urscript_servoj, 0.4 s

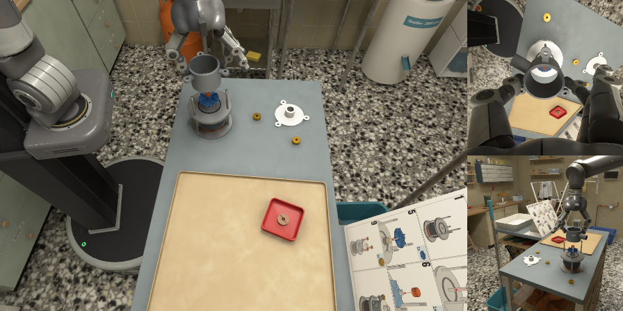R joints 26 -2 21 109 -24 86 -37, 474 -32 1093, 0 0 -100, 99 11 0, 72, tips 0 -51 176, 30 103 173, 0 44 178, -30 97 176. Torso joints 676. Camera 476 -603 1563, 6 53 -85, 99 -14 -2
servoj([0.4610, -0.0322, 0.3746, 1.9038, -0.4241, 1.5051, -0.6406])
rq_move(135)
set_thumb([0.000, -0.051, 0.176])
set_index([0.030, 0.103, 0.173])
set_middle([0.000, 0.044, 0.178])
set_ring([-0.030, 0.097, 0.176])
set_torso([0.676])

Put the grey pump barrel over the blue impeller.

servoj([0.4587, -0.0255, 0.3748, 1.9197, -0.4162, 1.4777, -0.6266])
rq_move(159)
set_thumb([0.000, -0.024, 0.171])
set_index([0.030, 0.108, 0.170])
set_middle([0.000, 0.005, 0.167])
set_ring([-0.030, 0.098, 0.176])
